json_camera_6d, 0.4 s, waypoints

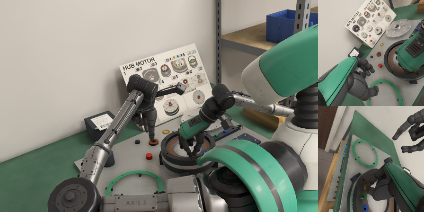R 107 154 1055, 8 82 56, -99 14 -7, 0, tips 15 38 124, 17 50 125, 7 44 68, -10 41 61, -21 40 55. L -26 80 989, 9 89 45, 17 43 -89, 36, tips 15 -21 124, 24 -73 125, 6 -72 125, -10 -40 66, -21 -39 60. Base. Camera 742, -9 -88 -46
{"right": {"position": [0.107, 0.154, 1.055], "rotation": [0.133, 0.553, -0.823, -0.988, 0.138, -0.067], "gripper": 0.000, "thumb": [0.015, 0.038, 0.124], "index": [0.017, 0.050, 0.125], "middle": [0.007, 0.044, 0.068], "ring": [-0.010, 0.041, 0.061], "little": [-0.021, 0.040, 0.055]}, "left": {"position": [-0.026, 0.080, 0.989], "rotation": [0.982, -0.159, 0.106, 0.166, 0.434, -0.886], "gripper": 0.036, "thumb": [0.015, -0.021, 0.124], "index": [0.024, -0.073, 0.125], "middle": [0.006, -0.072, 0.125], "ring": [-0.010, -0.040, 0.066], "little": [-0.021, -0.039, 0.060]}, "base": [0.000, 0.000, 0.000]}

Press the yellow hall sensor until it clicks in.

{"right": {"position": [0.113, 0.089, 1.046], "rotation": [0.187, 0.534, -0.825, -0.979, 0.171, -0.111], "gripper": 0.011, "thumb": [0.015, 0.028, 0.124], "index": [0.015, 0.065, 0.125], "middle": [0.006, 0.044, 0.074], "ring": [-0.010, 0.041, 0.063], "little": [-0.021, 0.040, 0.058]}, "left": {"position": [-0.026, 0.080, 0.991], "rotation": [0.982, -0.159, 0.106, 0.166, 0.433, -0.886], "gripper": 0.036, "thumb": [0.015, -0.021, 0.124], "index": [0.024, -0.073, 0.125], "middle": [0.006, -0.072, 0.126], "ring": [-0.010, -0.040, 0.066], "little": [-0.021, -0.039, 0.060]}, "base": [0.000, 0.000, 0.000]}
